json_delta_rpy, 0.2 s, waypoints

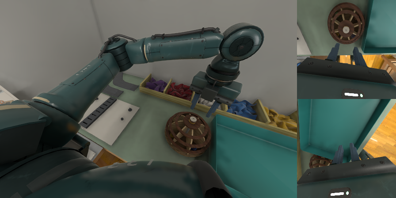R 349 -343 1031, 0 0 -100, -81 -59 -1, 21. L 389 -29 1064, 0 0 -100, -25 -97 0, 44. Base. Head 26 43. Camera 103 36 1326, 66 32 -68, 44 -90 0

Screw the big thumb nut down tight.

{"right": {"position": {"x": 0.3, "y": 0.2, "z": 0.5}, "rotation": {"roll": -0.1, "pitch": 0.0, "yaw": 0.0}}, "left": {"position": {"x": -2.3, "y": -0.9, "z": 5.2}, "rotation": {"roll": -0.1, "pitch": -0.1, "yaw": 0.1}}, "base": {"forward": -0.4, "left": -0.5, "turn_left": 0.0}, "head": {"pan": -0.1, "tilt": -0.2}}
